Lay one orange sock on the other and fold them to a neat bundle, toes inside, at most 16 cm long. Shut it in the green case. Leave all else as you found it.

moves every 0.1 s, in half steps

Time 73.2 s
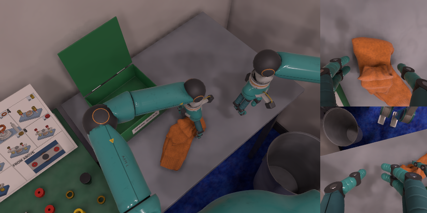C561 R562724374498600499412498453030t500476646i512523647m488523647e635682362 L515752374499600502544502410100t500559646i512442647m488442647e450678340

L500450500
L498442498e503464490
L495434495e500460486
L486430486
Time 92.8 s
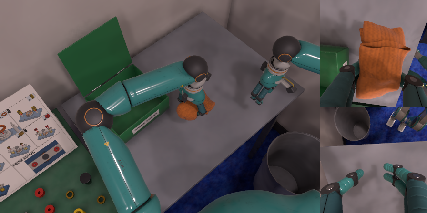C561 R577723385498600499422498437040t500471645i512528646m488528647e645682357 L514726374498600502569503428010t500524646i512497647m488496647e450664335

L481500507
L459500513
L434498523500502500500e465502480
L419498529e458504475
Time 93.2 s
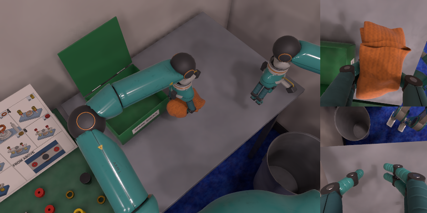C561 R577723385498600499422498437040t500471645i512528646m488528647e645682357 L503726378498600502569503427010t500524646i512497647m488496647e445665332

L411498532e456510473
R500502500 L409500530498502500500e460512475
L411498530
L411498530500502500500
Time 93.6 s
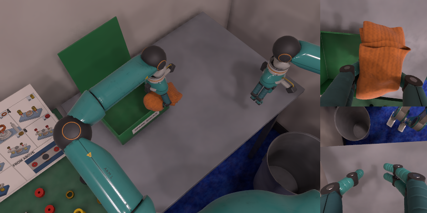C561 R577723385498600499422498437040t500471645i512528646m488528647e645682357 L484725384498600501568502427010t500524646i512497647m488496647e437667327

L409498532
L409496532
L411498530
L413502530500502500500
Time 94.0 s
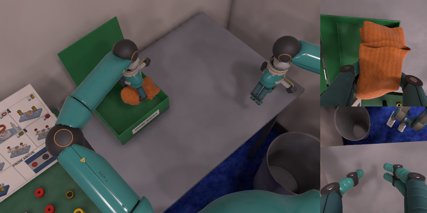C561 R577723385498600499422498437040t500471645i512528646m488528647e645682357 L464725391499600502568502426010t500524646i512497647m488496647e431671323

L419518529e492510497
L431538525500502502500
L454556516
L477572507
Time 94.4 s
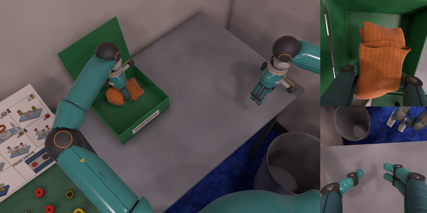C561 R577724385498600499422498437040t500471645i512528646m488528647e645682357 L451735395498600501567502425010t500524646i512497647m488496647e429675323

L492576503
L498576502
L500566502
L500556500
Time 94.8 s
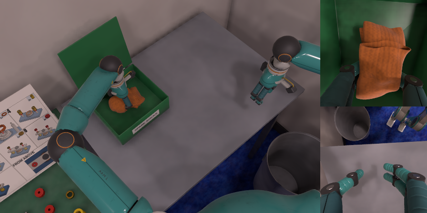C561 R577724385498600499422498437040t500471645i512528646m488528647e645682357 L450750396498600501567502425010t500524646i512497647m488496647e428681324

L500544500
L500534500
L500518500
hold
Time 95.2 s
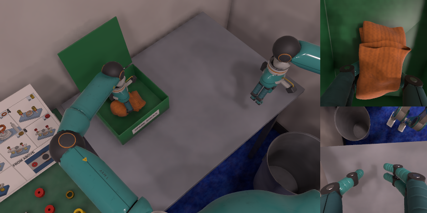C561 R577723385498600499422498437040t500471645i512528646m488528647e645682357 L450756396498600502567502425010t500524646i512497647m488496647e428685325

hold
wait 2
L500498500t500492497i500503498m500503498
L500496500t500508500i500480502m500480502
Lt500525500i500463502m500458501
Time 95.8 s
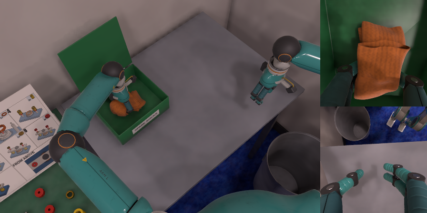C561 R577723385498600499422498437040t500471645i512528646m488528647e645682357 L450756396498600502567502425022t500527646i512488648m488487648e428684324

Lt500529500i500459500m500455499
Lt500525499i500467498m500466497
Lt500512499i500479497m500483497
Lt500504499m500494499
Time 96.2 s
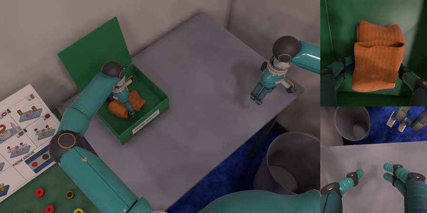C561 R577723385498600499422498437040t500471645i512528646m488528647e645682357 L450756396498600502567502425089t500554645i512450647m488447646e428684324

Li500495499
hold
hold
L500498500
hold
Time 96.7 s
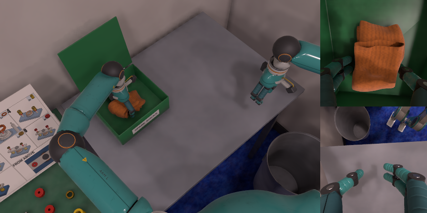C561 R577723385498600499422498437040t500471645i512528646m488528647e645682357 L450756396498600502567502425090t500554645i512447646m488447646e428684324

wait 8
L500498500
hold
hold
hold
hold
L500498500
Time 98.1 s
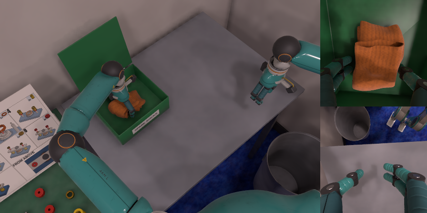C561 R577723385498600499422498437040t500471645i512528646m488528647e645682357 L450755396498600502567502425090t500554645i512447646m488447646e428684324

L500486500
L500470500e504480499
L502458500
L502448500
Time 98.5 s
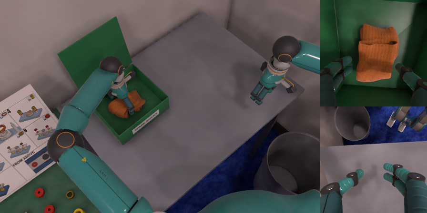C561 R577724385498600499422498437040t500471645i512528646m488528647e645682357 L450748396498600502567502425090t500554645i512447646m488447646e428681324

L502436502
L504428503
L511426509
L518432512
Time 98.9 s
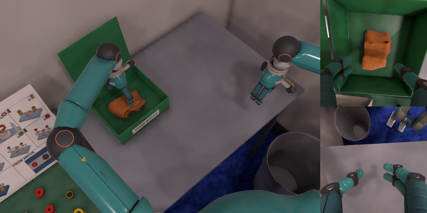C561 R577723385498600499422498437040t500471645i512528646m488528647e645682357 L452733397498600502567503425090t500554645i512447646m488447646e430676324

L516448512
L511464511
L507482507
hold
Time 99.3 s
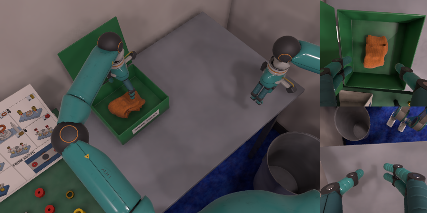C561 R577723385498600499422498437040t500471645i512528646m488528647e645682357 L454726399498600502567503425090t500554645i512447646m488447646e433673326

hold
L507516489t500494500i500505500m500504500
L514534480t500486500i500512500m500512500
L517544474i500512500m500512500
